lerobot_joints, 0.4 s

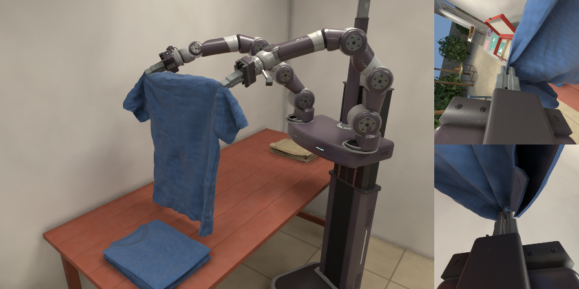R joints 16 40 -7 64 15 17 -142, 735 -362 1444, 90 -18 -39, 42 51 75, 3. L joints -34 -7 33 81 -74 37 19, 555 5 1443, 92 6 -39, -34 -38 -86, 3. Torso joints 869. Base. Camera 1056 1055 1690, -38 -85 -38, -91 41 -2
{"right_j1.pos": 15.8, "right_j2.pos": 39.6, "right_j3.pos": -6.7, "right_j4.pos": 63.8, "right_j5.pos": 15.1, "right_j6.pos": 16.7, "right_j7.pos": -141.9, "right_grip.pos": 3, "left_j1.pos": -34.5, "left_j2.pos": -7.4, "left_j3.pos": 33.3, "left_j4.pos": 81.2, "left_j5.pos": -74.5, "left_j6.pos": 36.5, "left_j7.pos": 18.9, "left_grip.pos": 4, "t1.pos": 869.4, "forward.pos": 0.0, "left.pos": 0.0, "turn_left.pos": 0.0}

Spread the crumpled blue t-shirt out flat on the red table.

{"right_j1.pos": 16.7, "right_j2.pos": 35.8, "right_j3.pos": -2.8, "right_j4.pos": 72.8, "right_j5.pos": 13.9, "right_j6.pos": 12.4, "right_j7.pos": -143.0, "right_grip.pos": 0, "left_j1.pos": -36.1, "left_j2.pos": -9.2, "left_j3.pos": 36.8, "left_j4.pos": 86.5, "left_j5.pos": -74.8, "left_j6.pos": 34.6, "left_j7.pos": 24.8, "left_grip.pos": 6, "t1.pos": 871.7, "forward.pos": 0.1, "left.pos": 0.0, "turn_left.pos": 0.0}
